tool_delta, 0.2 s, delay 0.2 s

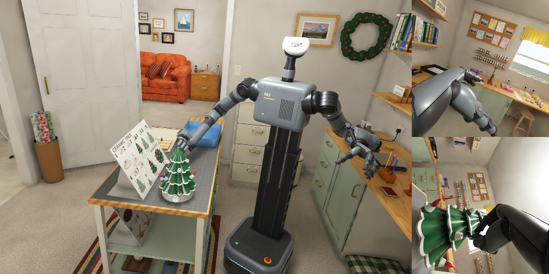R -118 668 1230, -44 38 -81, 51 -63 -58, 1, tips 16 32 123, 24 55 125, 6 45 65, -13 42 58. L 606 498 899, -75 46 -48, -43 22 88, 96, tips 17 13 122, 29 -106 123, 6 -107 125, -18 -107 121. Base. Camera 836, 2 41 91, 100 -5 0

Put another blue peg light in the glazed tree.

R508499507498500502499t502507498i499492497m500500500r500499501 L500500500 B500500500
